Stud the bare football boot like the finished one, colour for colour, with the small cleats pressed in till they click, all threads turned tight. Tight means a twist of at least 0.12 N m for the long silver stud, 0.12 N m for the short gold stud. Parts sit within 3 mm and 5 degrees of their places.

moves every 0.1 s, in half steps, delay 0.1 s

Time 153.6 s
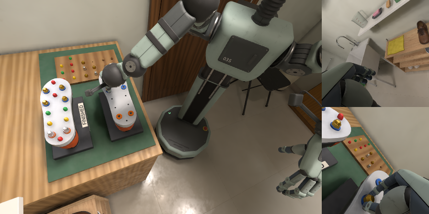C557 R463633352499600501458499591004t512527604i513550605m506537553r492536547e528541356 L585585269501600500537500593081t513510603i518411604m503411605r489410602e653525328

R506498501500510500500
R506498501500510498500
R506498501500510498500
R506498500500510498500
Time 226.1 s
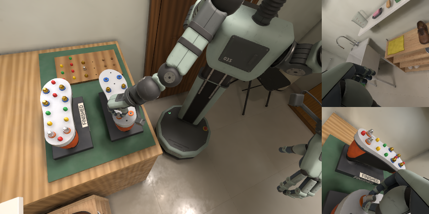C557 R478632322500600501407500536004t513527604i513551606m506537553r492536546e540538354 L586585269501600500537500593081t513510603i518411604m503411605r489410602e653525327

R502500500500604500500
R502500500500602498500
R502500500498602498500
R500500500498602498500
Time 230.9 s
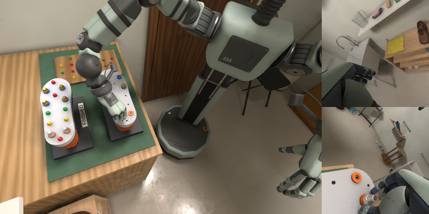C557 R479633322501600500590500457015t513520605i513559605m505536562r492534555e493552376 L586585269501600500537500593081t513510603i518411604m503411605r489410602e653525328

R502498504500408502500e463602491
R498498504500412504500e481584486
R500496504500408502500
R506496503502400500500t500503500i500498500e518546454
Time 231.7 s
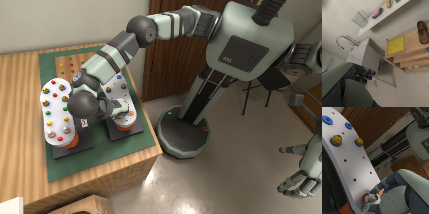C557 R479633322500600500569500572007t513526605i513555605m505536562r492534555e495572363 L586585269501600500537500593081t513510603i518411604m503411605r489410602e653525328

R502498506500498500500t500505500i500495500
Rt500502499i500498499
R502498504t501506498i501495499m500500499
R502498502500510500500t502511496i502491497m500500497r500500498
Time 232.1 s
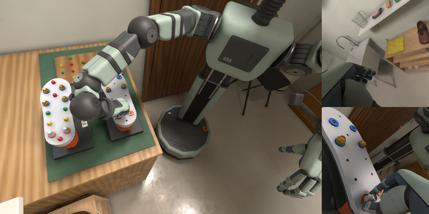C557 R478633322500600501568500573005t512527605i513553605m505536562r492534555e495572363 L586585269501600500537500593081t513510603i518411604m503411605r489410602e653525328

R504498504500548500500t502513496i502489497
R504498506500586500500i502488496m500500497r500500497
R502498504498602500500m500500497
R504498504498604500500r500500498
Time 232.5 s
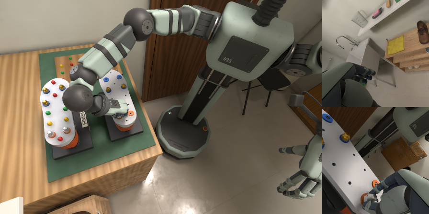C557 R478633322500600501596500527003t512529604i514552605m505537559r492534552e490566371 L586585269501600500537500593081t513510603i518411604m503411605r489410602e653525328

R506496503500604500500t503512496m500500497r500500498
R506496503500604500500r500500498
R504496502500604500500
R504496502498604500500t504513496i501490497m500500498r500500498
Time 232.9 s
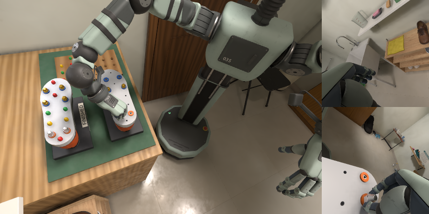C557 R478633322500600501586501450003t511528604i514552605m505537556r492534550e491550382 L585585269501600500537500593081t513510603i518411604m503411605r489410602e653525328

R506496501498602500500
R506494501500602500500e525442540
R506496500500604500500m500501498r500501498
R506496500500604500500
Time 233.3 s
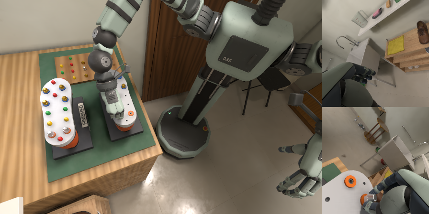C557 R478633322500600501524501403003t512528604i513552605m506537554r492534549e496537390 L585585269501600500537500593081t513510603i518411604m503411605r489410602e653525328

R506494500500604500500
R508496497500602502500
R508496497500604502500t504512496i501489496r499501499
R508496497500604500500
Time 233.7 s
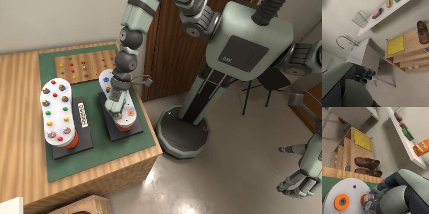C557 R478633322500600500440501420004t512529604i513553605m506538553r491535547e509528385 L586585269501600500537500593081t513510603i518411604m503411605r489410602e653525328

R508498495500604500500
R508498495500604500500
R508498497500606500500
R508498497500606500500
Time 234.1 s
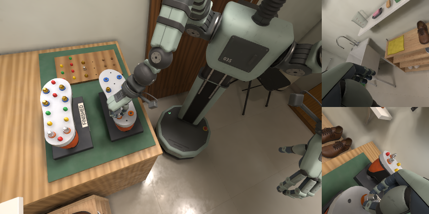C557 R479633322500600500403500477003t512529604i513553605m506538553r491536546e524530368 L586585269501600500537500593081t513510603i518411604m503411605r489410602e653525328

R506498498502606500500
R506498500502604500500
R506498501500604500500
R506498501500606498500
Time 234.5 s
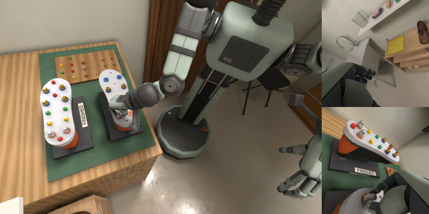C557 R479633322499600500416499554003t514529604i513553605m506538553r491536546e528541355 L586585269501600500537500593081t513510603i518411604m503411605r489410602e653525328

R502500504500606498500
R500500504500604498500
R500500504500602498500
R502502502500602500500e488604471
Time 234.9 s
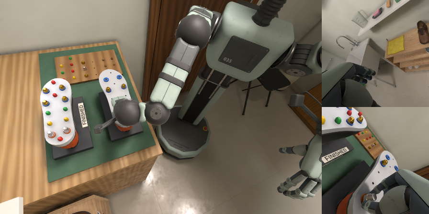C557 R478633322500600500481500598004t514528604i513552605m506538553r491536546e528563344 L586585269500600500537500593081t513510603i518411604m503411605r489410602e653525328

R502500502500602500500e460568497
R500500504500602496500t500508498i501492498e435534517
R500500506500602496500t500502499i501497499e428518528
R500498506500594498500t500499500i500501500e434508532
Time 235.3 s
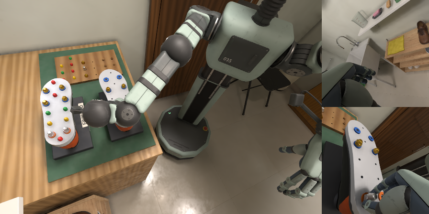C557 R478633322500600500563500578005t514528605i513553605m506538553r491536546e516571347 L586585269501600500537500593081t513510603i518411604m503411605r489410602e653525328

R500498504502556498500
R502498504500518500500t501500500
Rt501499500i500501500
Rt501497500i500503500
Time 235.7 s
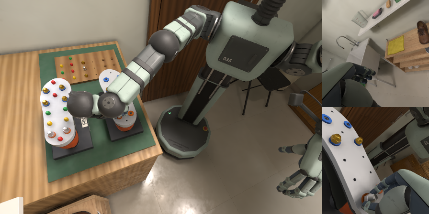C557 R478634322500600500575500567007t514527605i513555605m506538553r491536546e511572350 L586585269501600500537500593081t513510603i518411604m503411605r489410602e653525328

Rt500493500i500505500m500499503r500499503
Rt499493500i500504500m500500505r501498505
R502498504500498500500t499496500i500501500m500500505r501498507
R502498504500468500500m500500505e512484497
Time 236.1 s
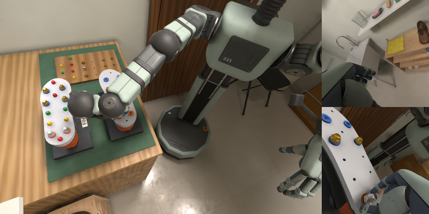C557 R478634322500600500574500567015t514520605i513559605m506537557r492534551e512572349 L586585269501600500537500593081t513510603i518411604m503411605r489410602e653525328

R504496504500426500500t499500500m500500504r500500504
R506496503500402502500m500500502
R506496503500398502500m500500502
R504496504500396502500r500500501
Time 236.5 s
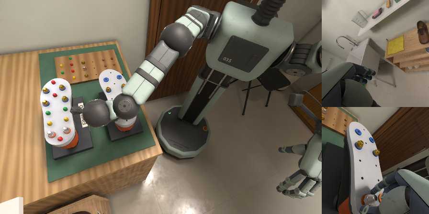C557 R478633322500600501517499599015t513520605i513558605m506537560r492534555e523561347 L586585269501600500537500593081t513510603i518411604m503411605r489410602e653525328

R502498504498396502500
R500500504498396502500m500500501
R498500504500398502500
R500500502500398502500
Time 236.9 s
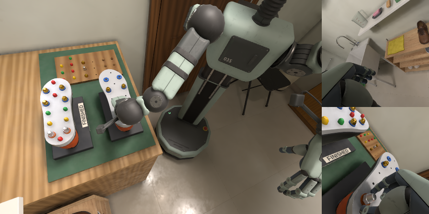C557 R478633322500600500434500575015t513520605i513558605m506537562r492534555e537548349 L586585269501600500537500593081t513510603i518411604m503411605r489410602e653525328

R500500502500398500500e536452525
R500500502500396500500e505450536
R500500502500396500500
R498500504500396502500
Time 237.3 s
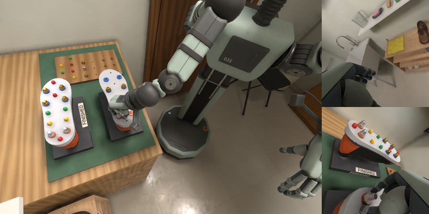C557 R479633322500600501401500515015t513520605i513558605m506537562r492534555e542536356 L586585269501600500537500593081t513510603i518411604m503411605r489410602e653525328

R498500504498396502500
R502500500498396500500
R502500500500396500500
R500500500500396500500
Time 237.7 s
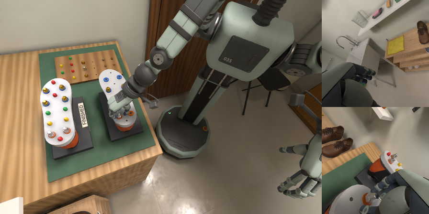C557 R479634322500600501420500440015t513520605i513558605m506537562r492534555e533529365 L586585269500600500537500593081t513510603i518411604m503411605r489410602e653525328

R498498500500396500500
R498498502500394500500
R498498502498394500500
R500500502498394500500
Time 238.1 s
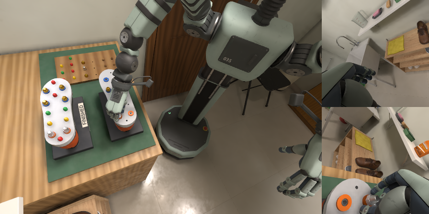C557 R479634322500600500486500401015t513520605i513558605m506537562r492534555e512531376 L586585269501600500537500593081t513510603i518411604m503411605r489410602e653525328

R500500502500396500500
R500498502500396500500
R500498500500396500500
R500498502500396500500
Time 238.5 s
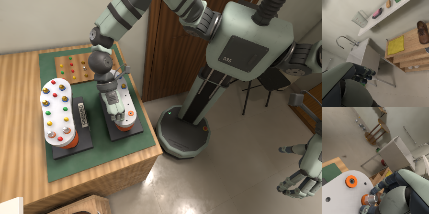C557 R478634322500600500561500421015t513520605i513558605m506537562r492534555e498544376 L586585269501600500537500593081t513510603i518411604m503411605r489410602e653525328

R500498504500396500500
R500498504500404502500
R498498504500414504500e463592495
R498496504500416502500
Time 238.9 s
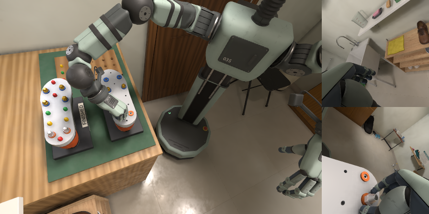C557 R478634322499600500599501484015t513520605i513558605m506537562r492534555e488564374 L585585269501600500537500593081t513510603i518411604m503411605r489410602e653525328

R502492506500408500500
R504494506502400500500t500503500i500498500e522540454
R508496501502396502500t500505500i500499500e541510442
R510496499500408500500t500505500i500501500e542500448
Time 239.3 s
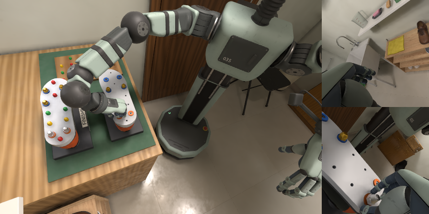C557 R478634322500600500584500555012t513522605i513557605m506537562r492534555e492573366 L585585269501600500537500593081t513510603i518411604m503411605r489410602e653525328

R506496501500448500500t500505500i500501500
Rt500505500
Rt500504500
Rt500505500
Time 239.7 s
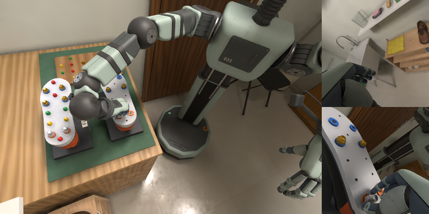C557 R478634322500600500569500572008t512527605i513558605m506537562r492534555e495573363 L586585269501600500537500593081t513510603i518411604m503411605r489410602e653525328

R504498502t500503499i500496500
R506498501500514500500t501507497i501492498m500500498r500500498
R504498504500552500500t501510496i501489497m500500497
R502498506500588500500r500500497
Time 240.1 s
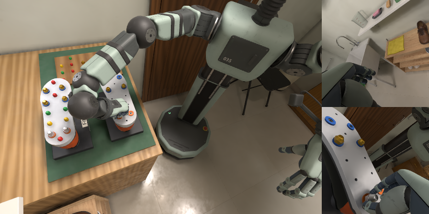C557 R478634322500600500581500559004t513529604i513554604m506537560r492534554e493571365 L586585269501600500537500593081t513510603i518411604m503411605r489410602e653525328

R502498506500602500500t501511497i501492498m500500497
R504498504500602500500r500500498
R504498502498602500500t502510497m500500497r500500498
R506500501498604500500r500500498
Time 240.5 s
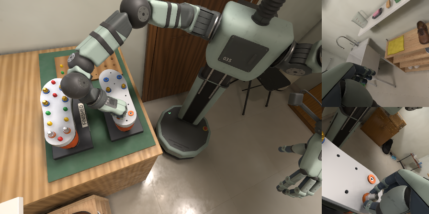C557 R478634322500600501599500485003t512530604i513554605m506537557r492534552e489559377 L585585269501600500537500593081t513510603i518411604m503411605r489410602e653525328

R508500499500604500500
R508500497500602500500m500500498r500500498e520430545
R508500497498602500500e522438544
R508500497498602500500
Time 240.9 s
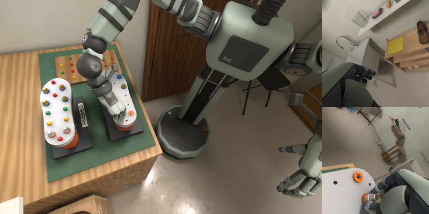C557 R478634323500600501549501413003t512529604i514553605m506537555r492534549e493542387 L586585269501600500537500593081t513510603i518411604m503411605r489410602e653525328

R508500497500602500500m500500498r500501498
R508500497500602500500
R506500498500602500500
R506500498500604500500
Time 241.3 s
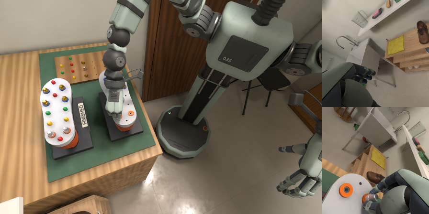C557 R479634323501600501483501402003t512529604i514553605m506537553r492535548e502532389 L586585269501600500537500593081t513510603i518411604m503411605r489410602e653525328

R504500498500604502500t503511497m500501499r500501499
R504500500500604502500
R502500500500604500500
R500500500500606500500
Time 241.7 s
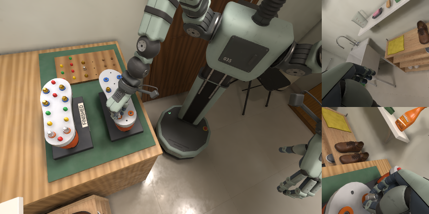C557 R479634322500600501418501443003t513530604i513554605m506538552r492536547e518528375 L586585269501600500537500593081t513510603i518411604m503411605r489410602e653525328

R498498502500606500500
R498498502498606500500
R498500502498606500500
R498498504500606500500
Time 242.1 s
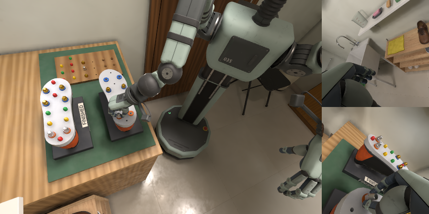C557 R479634322500600500402500519003t514530604i514554605m506538552r492536547e527536361 L586585269501600500537500593081t513510603i518411604m503411605r489410602e653525328

R499498506500604500500
R499498506500604500500
R499498508502606500500
R499498508500606498500
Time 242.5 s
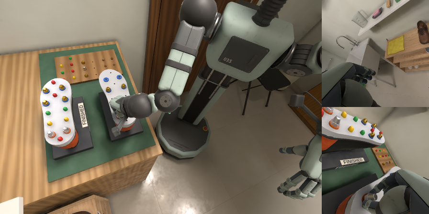C557 R478633322499600501455499589004t514529605i514553605m506538552r492536547e528552349 L586585269501600500537500593081t513510603i518411604m503411605r489410602e653525328

R500498506498604498500t499511496
R502498506498602498500e482598475
R502498506500602498500e456564500
R503498508502604498500t500507498i500495499e437532517
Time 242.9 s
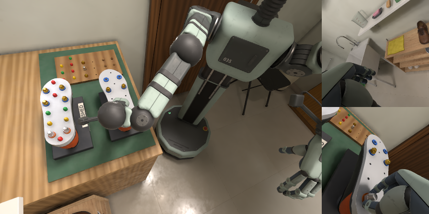C557 R478633322499600499522501598004t514529604i514554605m506538552r492536547e523570344 L586585269501600500537500593081t513510603i518411604m503411605r489410602e653525328

R503498508502604498500t500502500i500499500e426516530
R502498506500590496500t501500500i500501500e436508531
R502496506500550498500
Rt501500500i500502500
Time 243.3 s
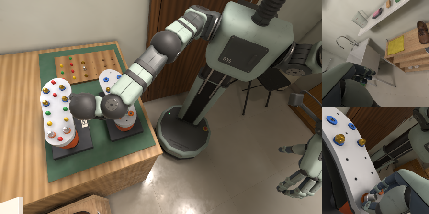C557 R478634322499600501574500567007t513527605i514554605m506538552r492536547e512571349 L586585269501600500537500593081t513510603i518411604m503411605r489410602e653525328

R504498504500502500500t501500500
Rt501497499i500504500
Ri500503500
Rt501497499i500501500
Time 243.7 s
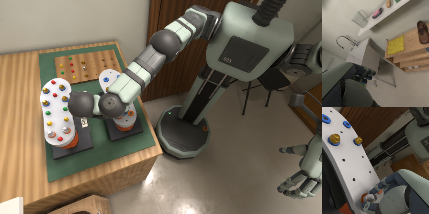C557 R478634322500600501575500566011t514524604i514558605m506538552r492536547e512572350 L586585269501600500537500593081t513510603i518411604m503411605r489410602e653525328

R502498504500486500500t500498500i500499500m500500501r500500501e502492500
R504500504500446500500t499496500m500499505r500499504
R506498501498410500500i499500500m500498506r500498506
R506496501498396502500m500498506r500498506
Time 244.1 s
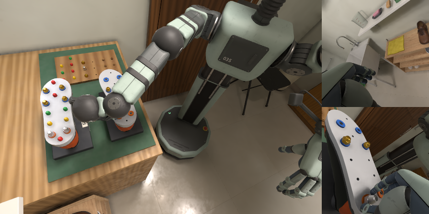C557 R478634322500600500545500589013t513521604i513557605m506537556r492535550e517566348 L585585269501600500537500593081t513510603i518411604m503411605r489410602e653525328

R504496502500394502500i499501500m499500505r500499505
R502498504500394502500m499500504
R500500504500394502500m500500502
R500500504500394502500m500500502
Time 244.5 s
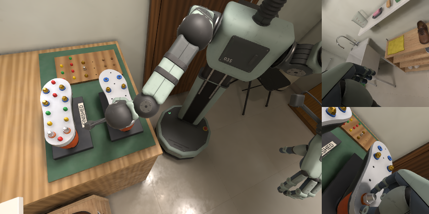C557 R478634322500600501456499590014t513520604i513558605m505536561r492534555e532552347 L586585269501600500537500593081t513510603i518411604m503411605r489410602e653525328

R500500504500394500500e564448517
R500500504500396500500m500501501e546450524
R500500504498396500500e511448535
R500500502498394502500e495450539
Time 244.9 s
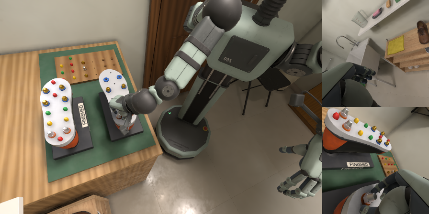C557 R479634322501600501405500531014t513520604i513558605m505537562r492534555e541540354 L586585269500600500537500593081t513510603i518411604m503411605r489410602e653525328

R498500502500394502500
R500500502500394500500
R500500502498394500500
R500500500498394500500
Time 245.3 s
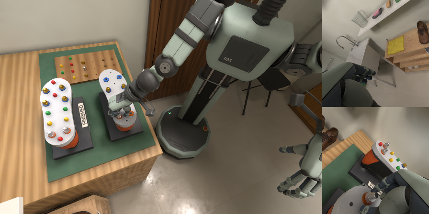C557 R479634322500600501408500461015t513520604i512558605m505537562r492534555e537531362 L586585269501600500537500593081t513510603i518411604m503411605r489410602e653525328

R500500500500394500500
R500498500500394500500
R500498502498392500500
R498498502498392500500
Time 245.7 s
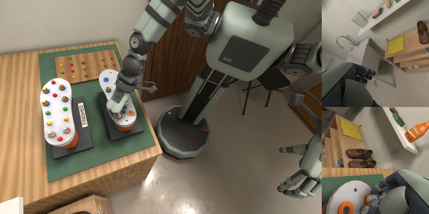C557 R479634322500600500474500404015t513520604i512558605m505537562r492534555e517529374 L586585269501600500537500593081t513510603i518411604m503411605r489410602e653525328

R498500502500392500500
R500500500500392502500
R500498500500392502500
R500498502500394500500
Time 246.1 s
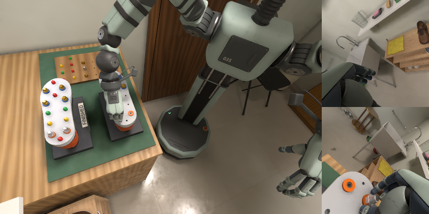C557 R478634322499600501544501410015t513520604i512558605m505537562r492534555e502540377 L586585269501600500537500593081t513510603i518411604m503411605r489410602e653525328

R502498502500396500500
R502498504500396500500
R500498506500400500500
R497498506500408502500e458600498
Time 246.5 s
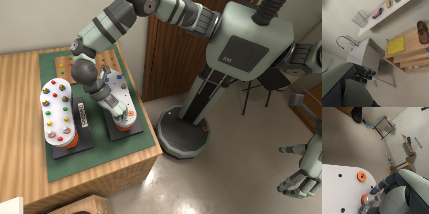C557 R478635322500600500597500477015t513520604i512558605m505537562r492534555e490560374 L586585269501600500537500593081t513510603i518411604m503411605r489410602e653525328

R496494504500412502500
R502492504502408502500
R506496503502400502500i500501500e528540450
R508496501502394500500t499503500e541510442
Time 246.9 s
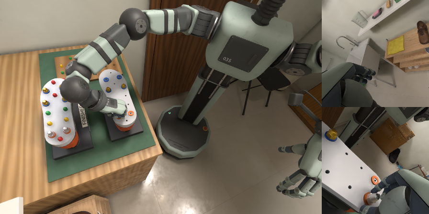C557 R477634322499600500592501539015t513520604i512559605m505537562r492534555e490573369 L585585269501600500537500593081t513510603i518411604m503411605r489410602e653525328

R510496499502394500500t499504500e549490444
R508496501500426500500i500501500e537492461
R504496504500470500500t500504500e517500483
Ri500501500
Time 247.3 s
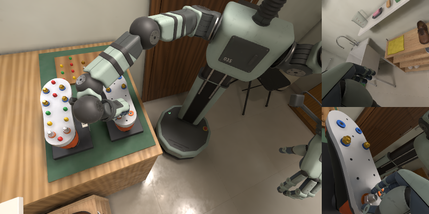C557 R479634322500600501559499581011t512524604i513560605m505537562r492534555e497571361 L586585269501600500537500593081t513510603i518411604m503411605r489410602e653525328

R500498504t500503500i500501500
Rt500503500
Rt500503500i500501500
R506498503500532500500t500503500e495488508
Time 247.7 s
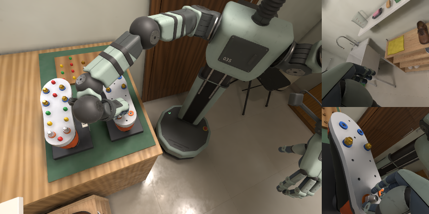C557 R478634322500600501559500581009t513527604i513561605m505537562r492534555e497571361 L586585269501600500537500593081t513510603i518411604m503411605r489410602e653525328

R504498504500576500500t500500499i500499500
R500498506498600500500t501504498i501494499m500500499r500500499
R500498506498604500500t501509497i501490498m500500497r500500497
R502498506500606500500t502510497i501490498
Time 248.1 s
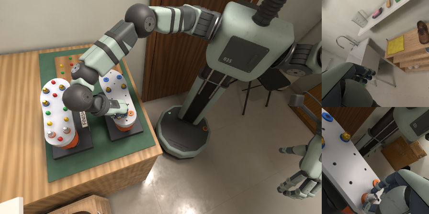C557 R478634322500600501599500516004t512529603i513556604m505537561r492534553e491563371 L585585269501600500537500593081t513510603i518411604m503411605r489410602e653525328

R506500503500606500500m500500497
R508500501498606500500t501506498i500495499m500500497r500500498
R508498499498604500500t501504500i500498500r500500498
R508498497498604498500t502505499m500500497r500500498e500450566
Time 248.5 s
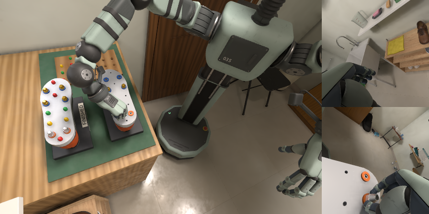C557 R478634323499600501585501447004t512529603i513554604m505537558r492534551e489550385 L586585269501600500537500593081t513510603i518411604m503411605r489410602e653525328

R508500497500604500500t502507499i500498500r500500498e505454560
R508500499500606500500t502509497i500497499m500500498r500500498e514456545
R508500499500606500500t503510497i501496499m500500498r500501498
R508500497500604500500m500500498
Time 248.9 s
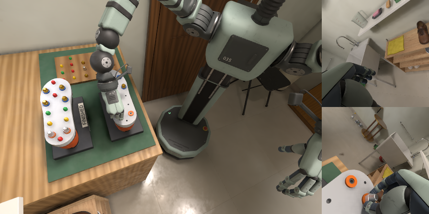C557 R478634323500600501520501402003t511530603i513554604m505537555r492534549e492539397 L585585269501600500537500593081t513510603i518411604m503411605r489410602e653525327

R508500497500604500500r500501499
R506500498500604500500t503510497i500493498m500501498r500501499
R506498498500602502500t504509497
R504498498500600502500r500501499
